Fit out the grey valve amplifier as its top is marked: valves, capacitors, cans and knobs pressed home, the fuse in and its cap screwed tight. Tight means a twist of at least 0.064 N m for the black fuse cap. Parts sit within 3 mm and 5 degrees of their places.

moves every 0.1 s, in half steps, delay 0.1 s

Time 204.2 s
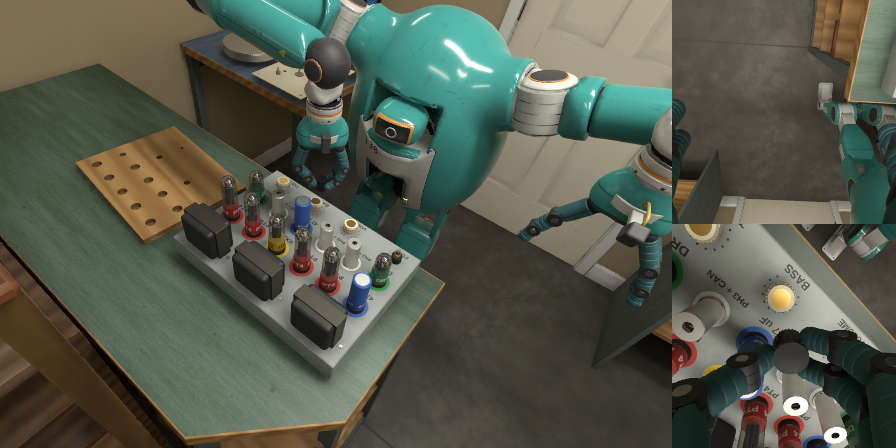C547 R510627387503600502598497520013t500487645i512518647m488516646e453561435 L594598328500600501421500561126t500575645i512426647m488426647e660560357

R591494438499474497500e572504422
R591496438499474497500e576506427
R593494437497472498500e585506432
R592506439497472498500e585514439
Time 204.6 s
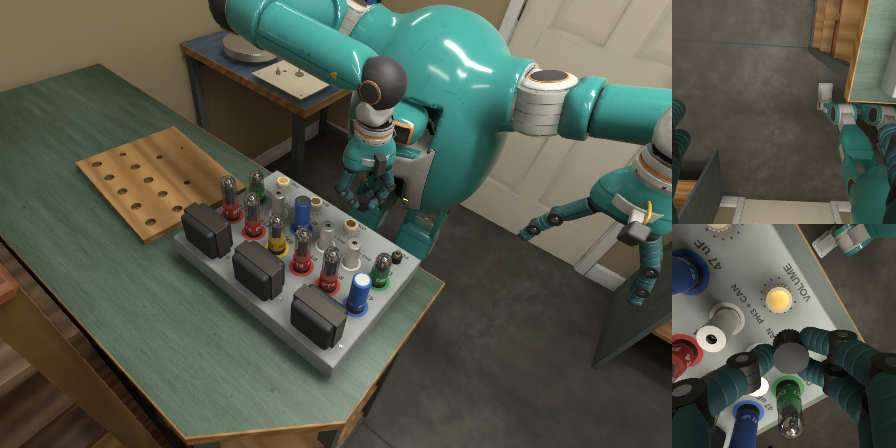C547 R530626374504600503592495539013t500487645i512518647m488516646e470562419 L594598328500600501421500561126t500575645i512426647m488426647e660560357

R582520444497476498500e580520448
R567542454499480497500e568532457
R540554472498488499500
R517548487
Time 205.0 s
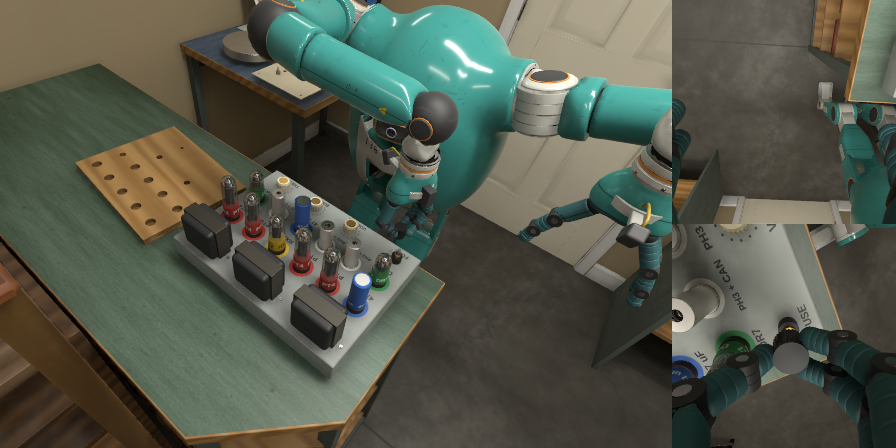C547 R544633364504600502585495552013t500487645i512518647m488516646e484568410 L595598328500600501421500561126t500575645i512426647m488426647e660560357

R504530498
R500510500
hold
hold
R500506500502500501500t500512496
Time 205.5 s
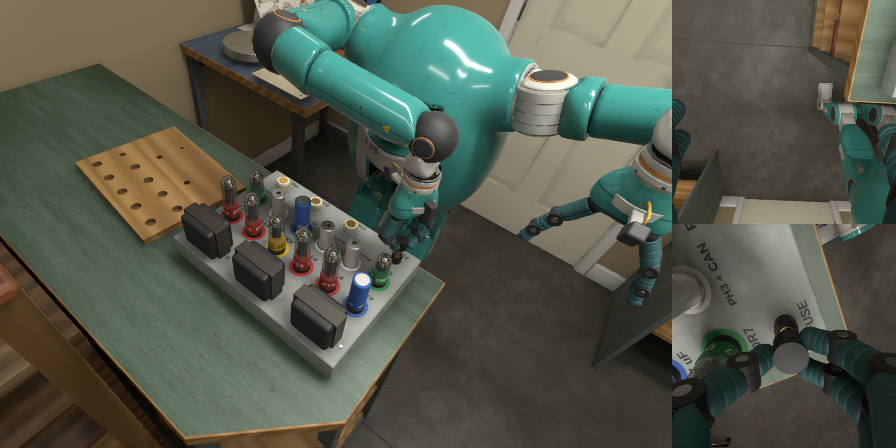C547 R545637364504600502585495553013t500487645i512518647m488516646e485570409 L594598328500600501421500561126t500575645i512426647m488426647e660560357

R500514500
R500518500501500503500
R500518500
R500518500
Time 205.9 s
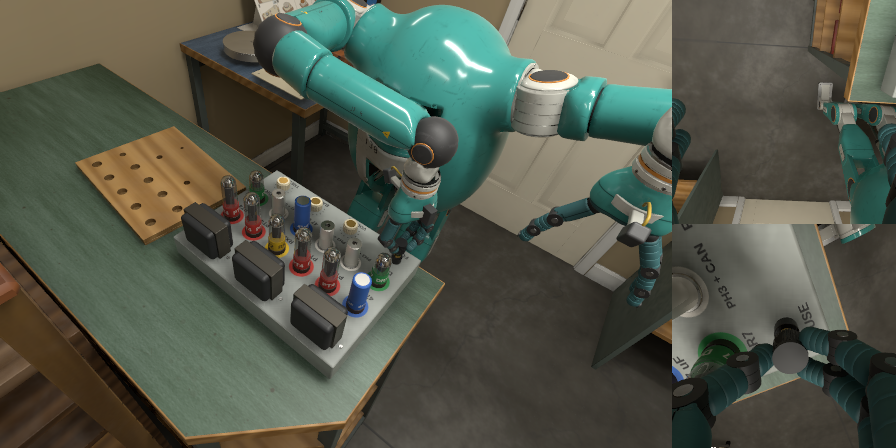C547 R545640364503600502585496553013t500487646i512518647m488515646e486572408 L594598328500600501421500561126t500575645i512426647m488426647e660560357

R500516500
R500512500
R500508500500502500500
R500506500502522501500
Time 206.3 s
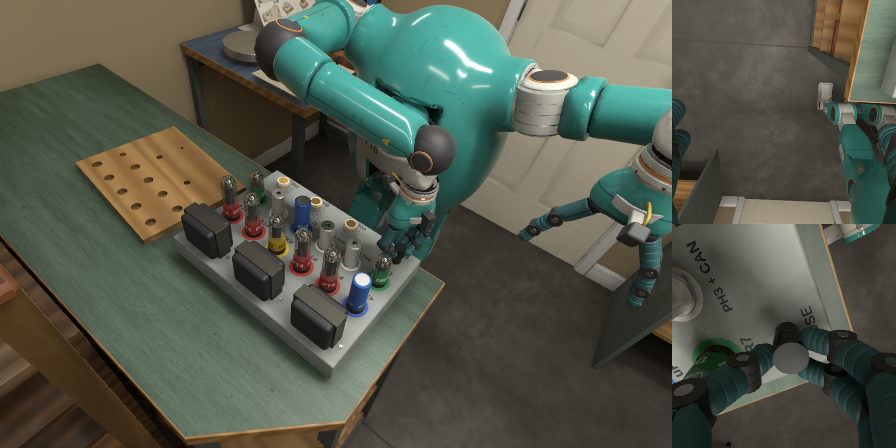C547 R545642363503600502585496552013t500487646i512518647m488516646e486573408 L594598328500600501421500561126t500575645i512426647m488426647e660560357

R499504502503546502500e502494501
R499504502503570502500
R499504502503586502500e501486503
R501504503503592502500
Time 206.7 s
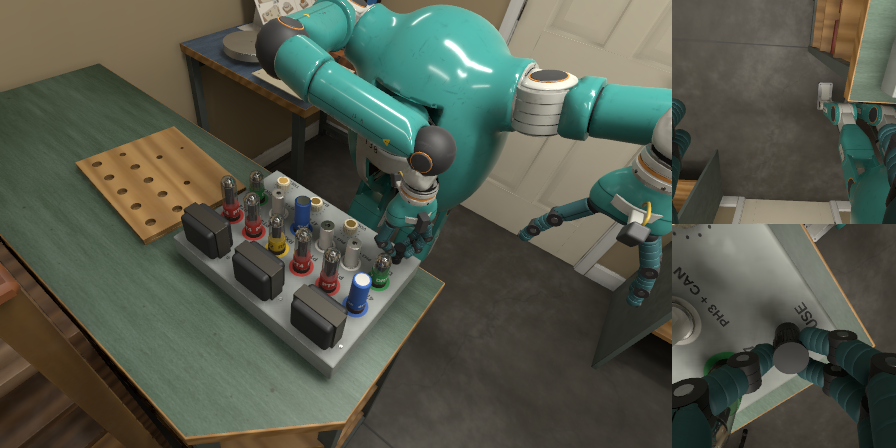C547 R545642364503600503599497516013t500487646i512518647m488515646e486571408 L594598328500600501421500561126t500575645i512426647m488426647e660560357

R501504503503592502500
R502504504503592502500e503486502
R503504502502594504500
R503504502502594504500
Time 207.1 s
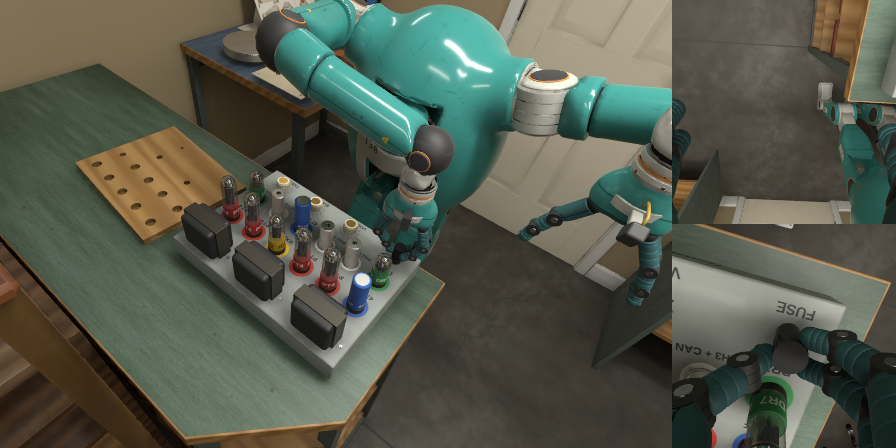C547 R545642364503600503587499451013t500487646i512518647m488515646e487568409 L594598328500600501421500561126t500575645i512426647m488426647e660559357

R503504502501588503500e506482501
R505504503491564507500
R506506501484540511500
R506506501480526514500
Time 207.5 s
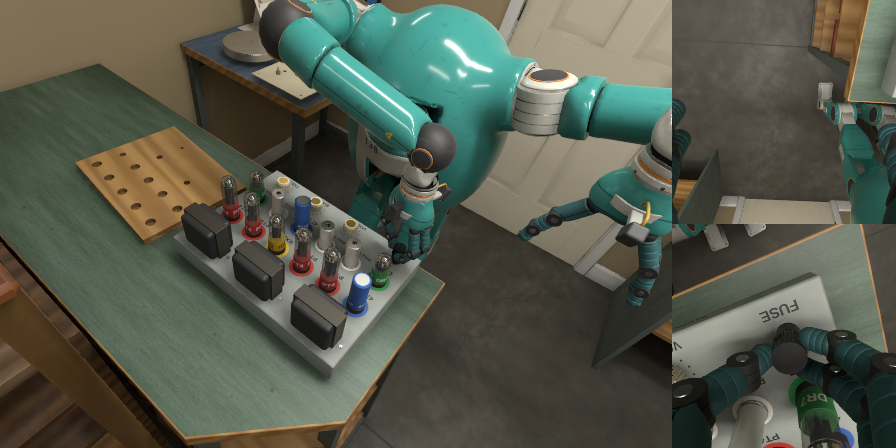C547 R545642365500600498549499413013t500486646i512518646m488515646e489563409 L594598328500600501421500561126t500575645i512426647m488426647e660560357

R506506501480530514500
R506506501483558506500
R505506499487586495500e521480501
R505506499488600488500
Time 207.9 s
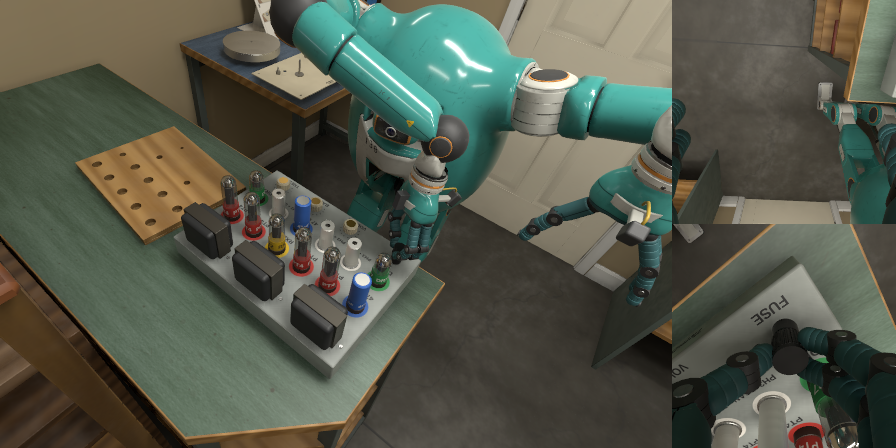C547 R545642365490599488517490402013t500486646i512517646m488515646e493557410 L594598328500600501421500561126t500575645i512426647m488426647e660560357

R507506497489604487500
R506506494489606487500e516486500
R504506493489606487500e518482501
R504506493488604488500
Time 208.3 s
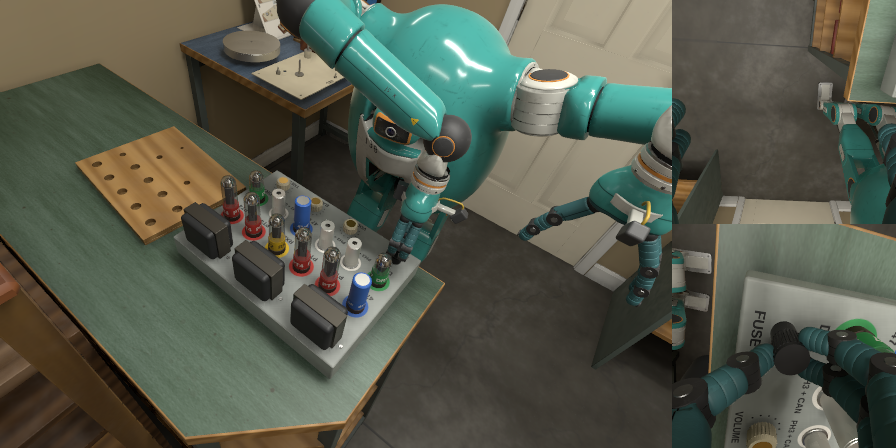C547 R546642366490599488444485418013t500487646i512518647m488516646e496554410 L594598328500600501421500561126t500575645i512426647m488426647e660560357

R502504492488604488500
R501504491488604488500
R501504491488602488500e519484504
R499504490490586489500e520480505
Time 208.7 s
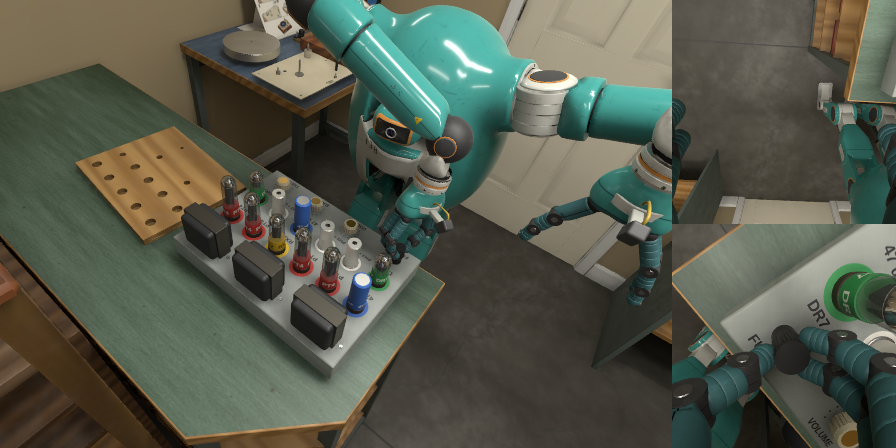C547 R547642365490599488403488480013t500487646i512518647m488515646e499551411 L594598328500600501421500561126t500575645i512426647m488426647e660560357

R498504492492564493500e512490503
R497504493495536497500
hold
hold
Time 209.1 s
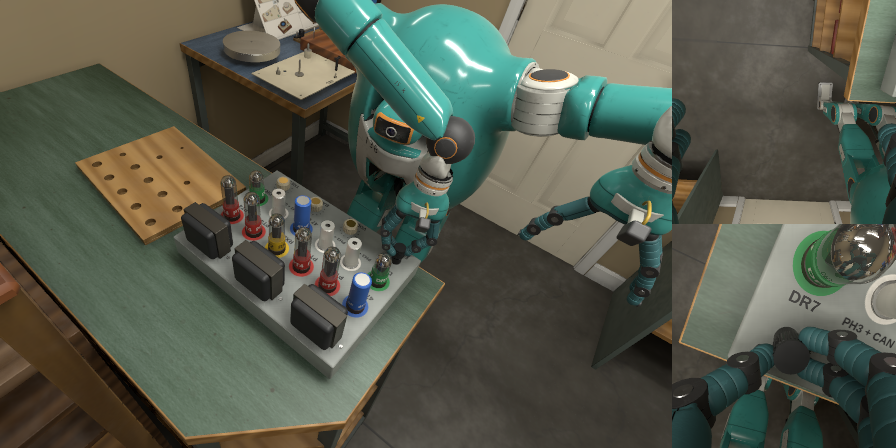C547 R547642365490599488402493519013t500487646i512518647m488515646e501549411 L595598328500600501421500561126t500575645i512426647m488426647e660559357

hold
R498502496500492500500t500509496i500490496m500494498
R498502499501478503500t500503499i500497499m500498500
R498502499503456507500t500499500i500501500m500501500e497504498
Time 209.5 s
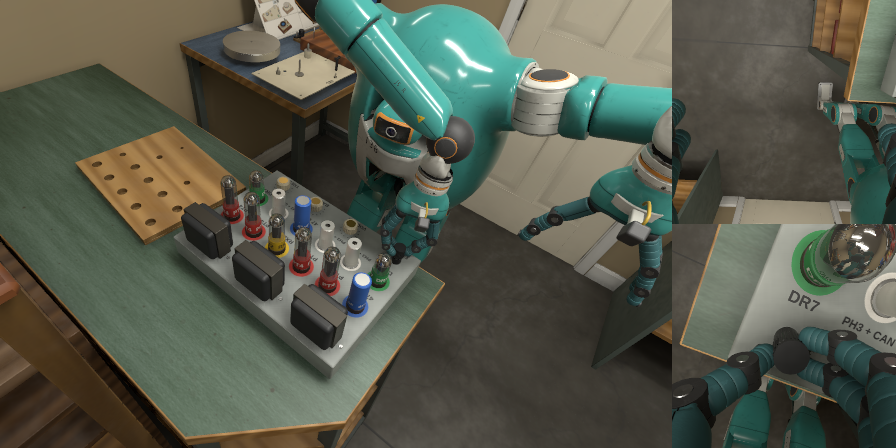C547 R547642365491599488401493515013t500487646i512518647m488515646e500550411 L594598328500600501421500561126t500575645i512426647m488426647e660560357

R500502500507434509500t500498500i500502500m500502500
R500502500508414510500t500497500i500503500m500503500
R499500502509402512500t500496500i500504500m500504500e485514498
R497500501511396513500t500493500m500505500
